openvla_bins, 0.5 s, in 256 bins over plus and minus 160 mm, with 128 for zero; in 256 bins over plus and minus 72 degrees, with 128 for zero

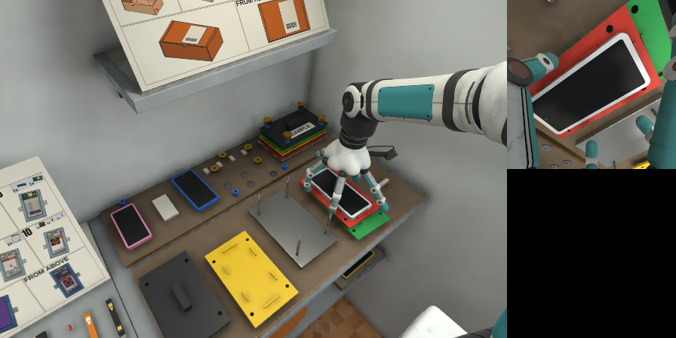R 211 49 765, -4 73 68, -83 36 -43, 127, tips 0 -72 146, 113 -36 129, 42 58 147, -42 58 147, -113 -37 129. Base. Camera 648, -1 -71 -70

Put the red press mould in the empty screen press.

133 132 137 131 131 125 205 128 128 128 128 128 128 128 128 128 128 128 128 128 128 128 128 128 128
